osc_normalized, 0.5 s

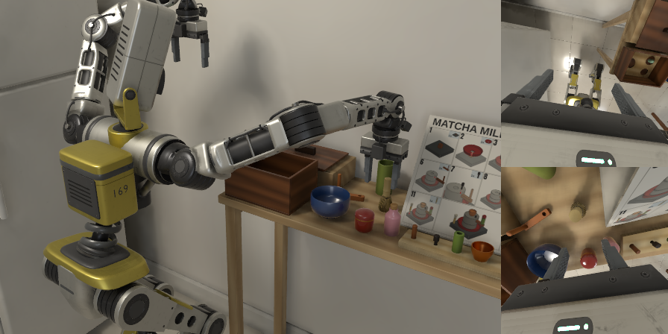R 429 -532 114, 0 0 -100, 6 -100 0, 62. L 367 91 358, 0 0 -100, 0 -100 0, 110. Base. Camera -777 -1082 733, 70 58 -41, 63 -77 -1

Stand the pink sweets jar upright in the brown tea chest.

[-0.067, -0.096, -0.010, -0.001, 0.000, -0.196, -0.34, 0.000, 0.000, 0.000, 0.000, 0.000, 0.000, -1.00, 0.000, 0.000, 0.000]
